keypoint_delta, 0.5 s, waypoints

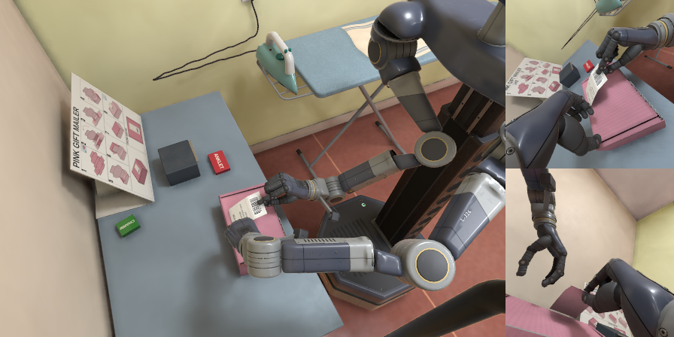R 0 815 465, -92 26 -29, -28 -96 3, 0, tips 15 39 124, 17 51 125, 6 44 68, -10 42 60, -22 41 54. L -39 824 341, -6 100 -1, 38 2 -93, 40, tips 15 -20 124, 21 -74 125, 4 -75 125, -13 -75 122, -27 -77 109. Base. Camera 954, -3 81 58, 100 3 0

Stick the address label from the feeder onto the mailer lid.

R509524503508519502505520502t501504499i501495499m500500501r500500500l500500500 L500500500502500496498500504t500500500i500500500m500500500r500500500l500500500 B500500500
